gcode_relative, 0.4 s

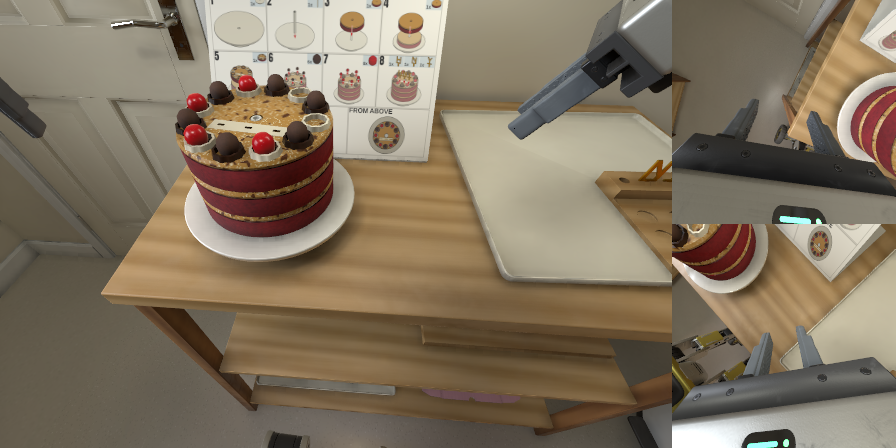R 432 -160 200, 22 42 -88, 88 -47 0, 34. L 372 421 183, 25 7 -97, 26 -97 0, 68. Base. Camera 118 9 355, 66 8 -74, 11 -99 0

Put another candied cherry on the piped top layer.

T1 G91 G1 X22.1 Y-114.3 Z-18.8 A0.1 B-0.1 C-7.9 S34.1
